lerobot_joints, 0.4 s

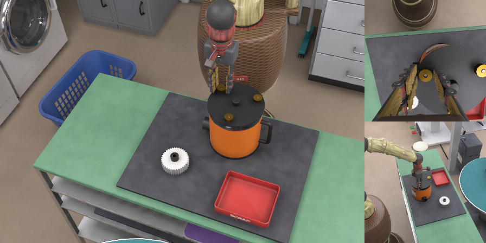R joints 8 -3 29 105 0 49 -169, 490 -62 1084, 0 0 -100, 32 95 0, 35. Torso joints 266. Base. Camera 1472 -16 2124, -62 -12 -78, -10 99 -7
{"j1.pos": 7.9, "j2.pos": -3.3, "j3.pos": 29.1, "j4.pos": 105.3, "j5.pos": 0.1, "j6.pos": 48.8, "j7.pos": -169.1, "grip.pos": 27, "t1.pos": 265.6, "forward.pos": 0.0, "left.pos": 0.0, "turn_left.pos": 0.0}

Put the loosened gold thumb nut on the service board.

{"j1.pos": 7.8, "j2.pos": -3.1, "j3.pos": 29.1, "j4.pos": 105.2, "j5.pos": 0.1, "j6.pos": 48.8, "j7.pos": -152.5, "grip.pos": 27, "t1.pos": 265.6, "forward.pos": 0.0, "left.pos": 0.0, "turn_left.pos": 0.0}
